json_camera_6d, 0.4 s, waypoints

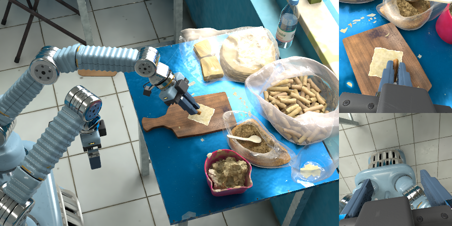R -219 104 1599, -1 57 82, 28 79 -55, 94. L 76 -14 1807, 64 63 43, -39 75 -53, 11. Camera 2286, 1 -57 -82
{"right": {"position": [-0.219, 0.104, 1.599], "rotation": [0.961, -0.218, 0.169, 0.275, 0.791, -0.546], "gripper": 0.094}, "left": {"position": [0.076, -0.014, 1.807], "rotation": [0.657, -0.174, -0.733, -0.391, 0.754, -0.529], "gripper": 0.011}}

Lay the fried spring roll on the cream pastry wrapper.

{"right": {"position": [-0.220, 0.103, 1.599], "rotation": [0.961, -0.219, 0.168, 0.276, 0.791, -0.547], "gripper": 0.094}, "left": {"position": [0.092, -0.006, 1.809], "rotation": [0.655, -0.165, -0.738, -0.404, 0.748, -0.526], "gripper": 0.010}}
